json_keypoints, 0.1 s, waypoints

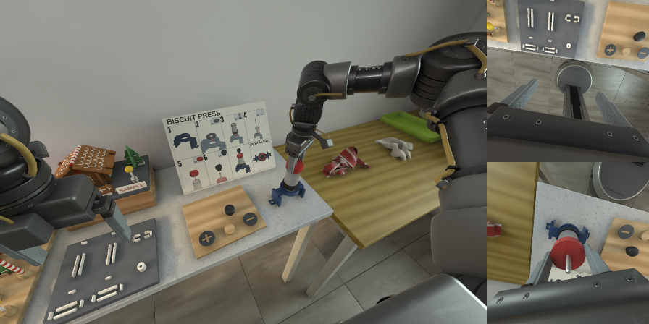R 535 -355 1021, -1 -1 -100, -52 85 0, 59. L 342 173 1154, 0 0 -100, 0 -100 0, 110. Base. Camera 130 -27 1440, 73 -24 -64, -31 -95 0
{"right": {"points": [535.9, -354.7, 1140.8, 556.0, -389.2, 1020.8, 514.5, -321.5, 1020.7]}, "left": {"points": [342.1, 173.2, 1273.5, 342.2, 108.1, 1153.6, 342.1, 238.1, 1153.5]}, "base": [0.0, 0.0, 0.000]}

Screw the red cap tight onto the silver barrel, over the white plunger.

{"right": {"points": [537.8, -353.5, 1140.8, 531.6, -391.0, 1020.9, 544.0, -317.2, 1020.6]}, "left": {"points": [343.0, 173.2, 1273.4, 343.1, 108.1, 1153.4, 343.0, 238.1, 1153.3]}, "base": [0.5, 0.0, 0.000]}
